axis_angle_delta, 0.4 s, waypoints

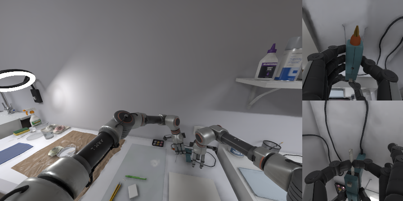R 759 16 86, 40 9 -91, -89 -22 -41, 0, tips 0 -11 129, 23 77 145, 0 6 131, -23 78 145. L 735 112 94, 11 -29 -95, 97 25 3, 22, tips 0 21 144, 23 -19 146, 0 -19 146, -23 -19 147. Base. Camera 133 43 642, 85 43 -31, 45 -89 0

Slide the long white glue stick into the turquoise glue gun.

right position: 0.2 -0.6 0.1; rotation: 0.36 0.43 0.83 0.1; thumb: 0.0 1.5 -1.0; index: 0.0 0.0 0.0; middle: 0.0 -2.5 -2.2; ring: 0.0 0.0 0.0
left position: 0.0 -0.2 0.0; rotation: -0.68 -0.67 0.31 0.2; gripper: 0.7; thumb: 0.0 -2.5 -1.1; index: 0.0 1.4 -0.5; middle: 0.0 1.6 -0.6; ring: 0.0 1.6 -0.6
base: 0.0 0.0 0.0
